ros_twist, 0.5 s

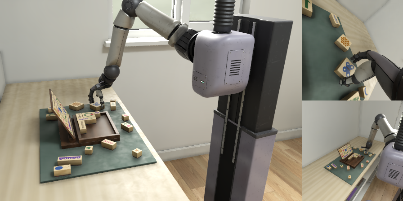R 368 -474 38, 0 0 -100, 41 -91 0, 63, tips 12 1 105, 20 77 105, 5 76 106, -8 34 55. Base. Camera 702 812 580, -41 -84 -37, -90 43 3

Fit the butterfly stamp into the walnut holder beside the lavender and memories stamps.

twist: {linear: {x: 0.000, y: 0.000, z: -0.004}, angular: {x: 0.00, y: 0.00, z: 0.00}}
gripper: {position: 0.054}
thumb: {thumb_x: 0.001, thumb_y: 0.006, thumb_z: 0.000}
index: {index_x: 0.000, index_y: -0.014, index_z: 0.000}
middle: {middle_x: 0.000, middle_y: -0.016, middle_z: 0.000}
ring: {ring_x: 0.000, ring_y: 0.000, ring_z: 0.000}
cmd_vel: {linear: {x: 0.000, y: 0.000}, angular: {z: 0.000}}
